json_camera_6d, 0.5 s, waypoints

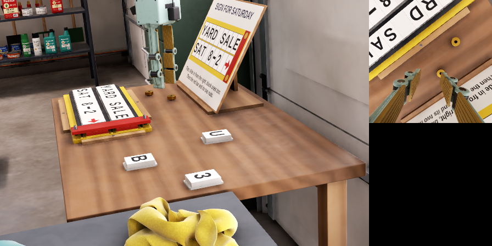R -60 -134 1678, 7 95 29, 50 -29 82, 52. Camera 456, -9 -95 -30
{"arm": {"position": [-0.060, -0.134, 1.678], "rotation": [-0.863, -0.084, 0.499, 0.500, -0.287, 0.817], "gripper": 0.052}}

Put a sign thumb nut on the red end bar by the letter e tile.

{"arm": {"position": [-0.042, -0.117, 1.712], "rotation": [-0.960, 0.001, 0.281, 0.266, -0.319, 0.910], "gripper": 0.052}}
